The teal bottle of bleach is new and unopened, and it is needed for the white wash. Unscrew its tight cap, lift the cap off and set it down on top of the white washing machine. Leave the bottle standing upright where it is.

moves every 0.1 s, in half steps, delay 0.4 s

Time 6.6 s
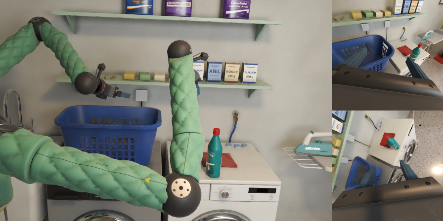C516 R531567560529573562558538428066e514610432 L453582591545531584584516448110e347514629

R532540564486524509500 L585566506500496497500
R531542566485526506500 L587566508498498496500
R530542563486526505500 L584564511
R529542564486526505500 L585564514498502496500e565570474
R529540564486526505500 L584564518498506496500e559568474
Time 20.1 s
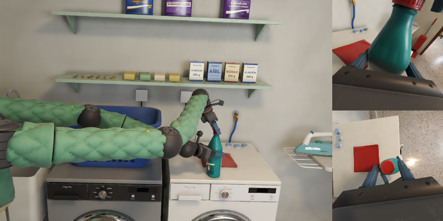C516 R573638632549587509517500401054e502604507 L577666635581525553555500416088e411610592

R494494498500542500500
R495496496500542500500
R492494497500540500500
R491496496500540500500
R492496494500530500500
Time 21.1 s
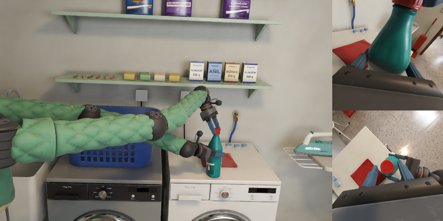C516 R573638631542587476450500413054e488597531 L577666635581525553555500416088e411610592

hold
hold
R491494496
R489492494
hold
hold
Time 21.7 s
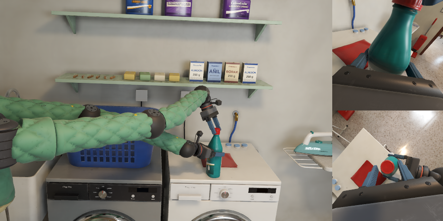C516 R573637631542587474448500415054e486596534 L577666635581525553555500416088e411610592

R490496497
hold
R491496496500500500460
R494496495500500500460
R494496495500500500460
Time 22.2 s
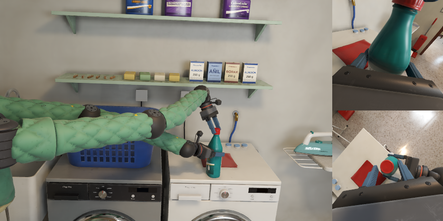C516 R573637631542587474447500415054e487596533 L577666635581525553555500416088e411610592

R491496496501500498464
R491496496501498498500
R492496497500492500500
R494496498500484500500
R494496498502474501500
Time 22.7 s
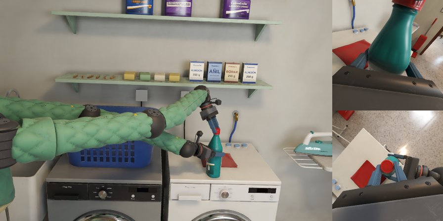C516 R573637631542587474447500415034e486596534 L577666635581525553555500416088e411610592

R496496499502466501500
R496496499501462498500
R494496501501460498500
R496496502500460500500e504520488
R496496502500460500500
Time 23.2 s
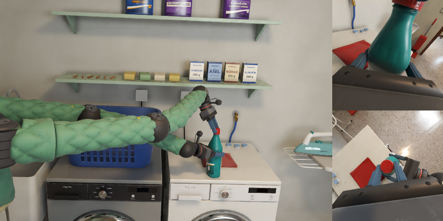C516 R573637631545587480460500409034e491598528 L577666635581524553555500416088e411610592

R496496502501462498500
R496496499503460500500
R496496499502460501500
R494496501502460501500
R496496502500460500500
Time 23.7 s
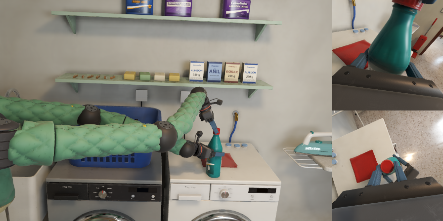C516 R573637632550587497493500400034e498602516 L577666635581524553555500416088e410610592

R496496502502460501500
R494496501503460500500
R494494501503460500500
R494494501502460501500
R495494504502460501500
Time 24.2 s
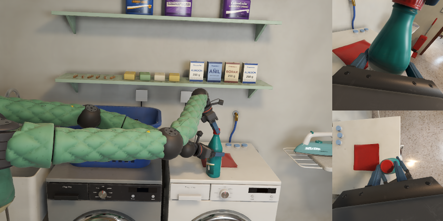C516 R573637632548587514528500404034e503604505 L577666635581524553555500416088e410610592

R493494502503460500500
R494494501502460501500
R494494501502460501500
R494494501502460501500
R494494501502460501500
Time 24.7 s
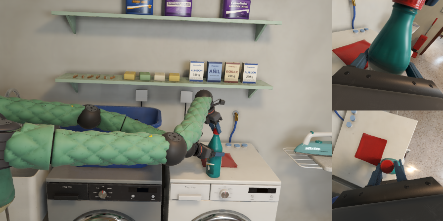C516 R573637632540587529560499420034e506606498 L577666635581525553555500416088e410610592

R493494500502460501500
R493492500502462501500
R493492500502462501500
R492492501502460501500
R492492501502460501500
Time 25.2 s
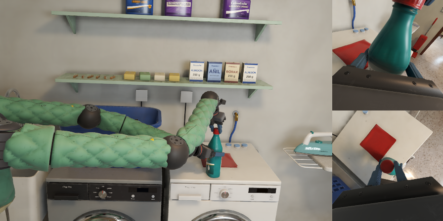C516 R572637632527587541584499446034e508607493 L577666635581525553555500416088e410610592

R492492501502460501500
R493492500502460501500
R493492500502460504500
R493492500502460504500
R492490501500460503500
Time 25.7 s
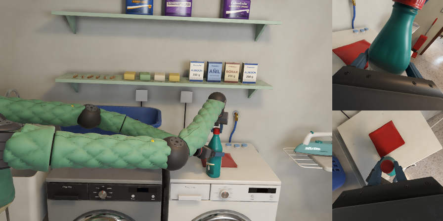C516 R572637632512587548597499478034e508608493 L577666635581525553555500416088e410610592

R493492500502460501500
R493494500500460500500
R492496497500462500500
R491494498500464500500
R492494497500468500500
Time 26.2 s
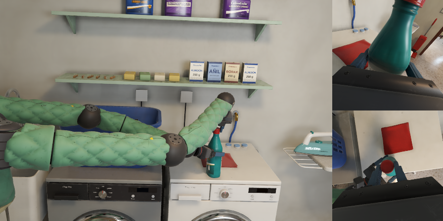C516 R572636632493587550599500513034e506607498 L577666635581524553555499416088e410610592

R492494497500476500500
R491494496500484500500
R491488496500492500500
R492480497500496500500
R492470497
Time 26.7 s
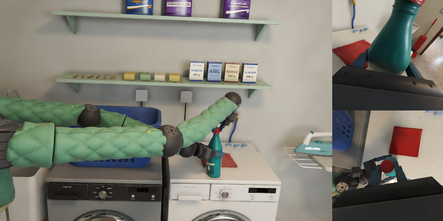C516 R572636632478586545590500543034e502602507 L577666635581525553555499416088e410610592

R492462497
R491460496
R491460496
R494472495
hold
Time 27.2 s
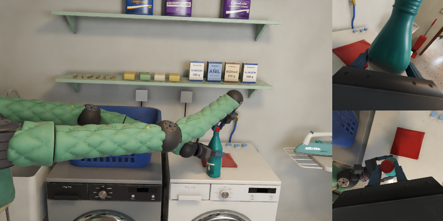C516 R571633632476586544587500549034e501599511 L577665635581524553555499416088e410610592

hold
R492498497
R492496497
hold
L487494498500500500522
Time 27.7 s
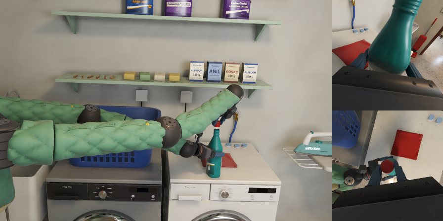C516 R571627632476586544587500548034e501596511 L577666634581525553555500416088e410610592

R492492497
R492490497 L490494497
R492490497
R491492498 L488498493
R489490502500502500500 L477494488
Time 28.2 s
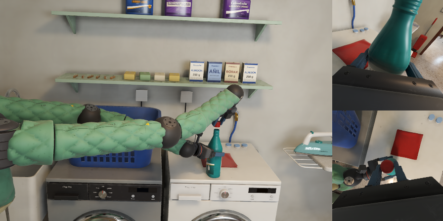C516 R571627632476586544588500548034e501596511 L576666634581525553555500416094e410609592

R479492514500506500500 L460492473
R465494534500512500500 L443494452503500500500
R450500553500518500500 L435502434506502499500e478488536
R441506566501526498500 L440520417509502502500
R438514569501530498500 L451536408513502502500
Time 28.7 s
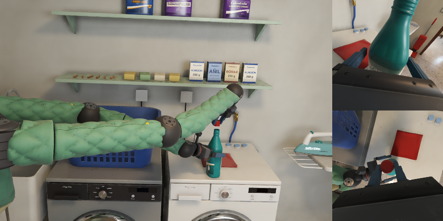C516 R571625633476586544588500547034e501595512 L574665633581525553555500416110e409608595

R440522567501534498500 L463556400518504503500e508566476
R442530564500536500500 L472564404520504503500e512580464
R449540554500536500500 L482566411523504502500e518586449
R452548547500536500500e471538538 L488564413523504502500e517594440
R462556534501536498500 L490560423522504501500e516590439
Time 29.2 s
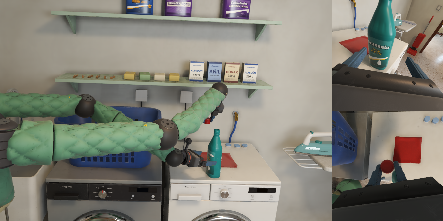C516 R558628648486587548596500529034e500599513 L561670614582521554554507416110e402601607

R466572525501536498500 L494552435519502502500e514586438
R475578516501536498500 L496534455514502501500e511568448
R482586511500536500500 L496518475507502500500e504552465
R484590508500534500500 L494506491
R486598505500532500500
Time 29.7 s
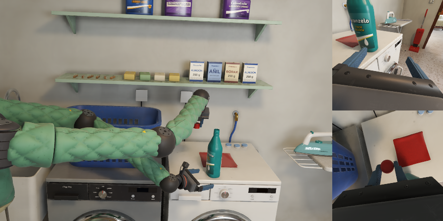C516 R548641661502587550600500497034e497607516 L557687592583513554550524417110e404618600

R492598501500530500500 L497496500501500498500
R494598498500530500500
R495594496501526498500
R496588495501522498500
R496578495500520500500
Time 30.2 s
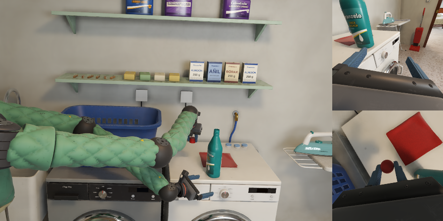C516 R544666663517587547594500467034e495618516 L557691588584510554549528418110e404626596

R498564496500516500500 L496494499
R497548498500512500500
R497536498501510498500
R496522499
R497512498500504500500 L498496499
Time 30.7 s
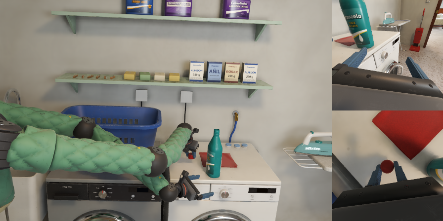C516 R544689663526587543585500448034e491628518 L557691588584510554550529418110e404627595

hold
hold
hold
hold
hold
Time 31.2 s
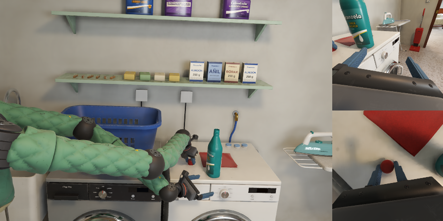C516 R544697663529586541582500442034e488632519 L557691587584510554550529418110e404627595

L496498502
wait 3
R497496498500500500528
hold
R497494498
hold
R495484496
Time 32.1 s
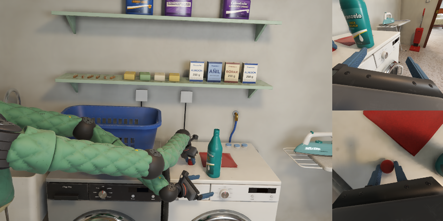C516 R544697662529586541582500442034e488632519 L557691588584510554550529418110e404627595

R493476492
R488458486
R482444481
R479428474
R477422470
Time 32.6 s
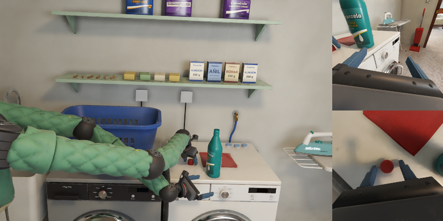C516 R544696662529586541582500442062e489632519 L557691588584510554550529418110e404627595

R476416469
R474420471
R478426473
R481434476
R484454485
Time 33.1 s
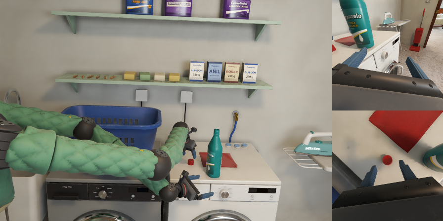C516 R541682657529586541582500442062e495628510 L557691588584510554550529418110e404627595

R490468490
R494484495
hold
hold
hold
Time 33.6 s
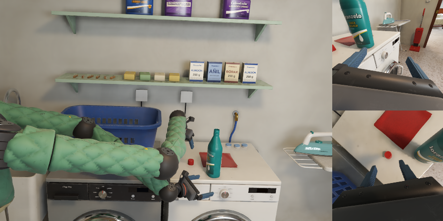C516 R536666651529586541582500442062e501622502 L557691588584510554550529418110e404627595

hold
hold
hold
hold
hold
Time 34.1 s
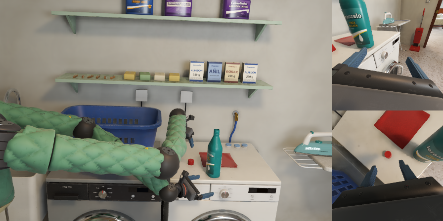C516 R536665650529586541582500442062e501622502 L557691588584510554549529418110e404627595

hold
hold
hold
hold
hold
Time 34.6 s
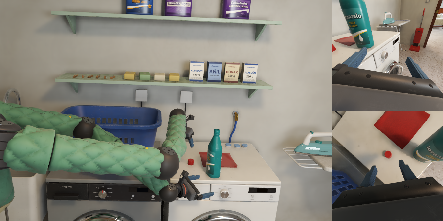C516 R536665650529586541582500442062e501622502 L557691588584510554550529418110e404627595

done
